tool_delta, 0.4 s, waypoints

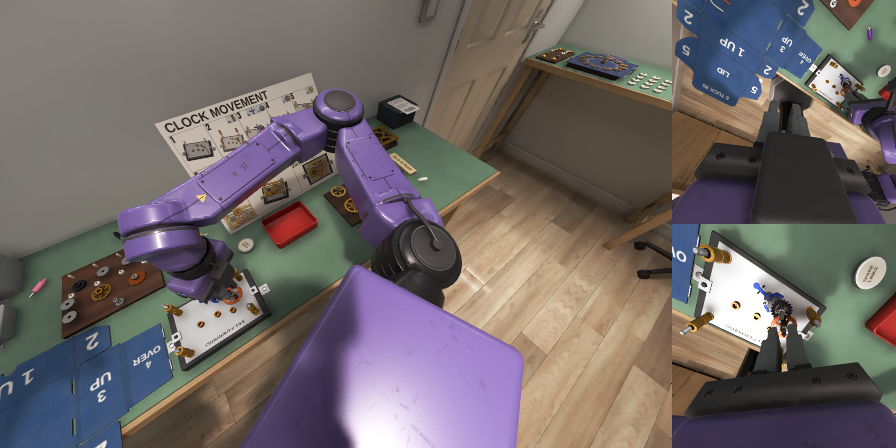R -226 450 163, -1 100 0, 22 0 98, 14. L -385 213 -23, 0 100 0, 52 1 86, 18. Base. Head -59 54. Camera 529, 0 81 59, 100 0 0

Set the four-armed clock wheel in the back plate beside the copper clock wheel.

R485533456500499501500 L500500500499500500500 B500500500 E500500
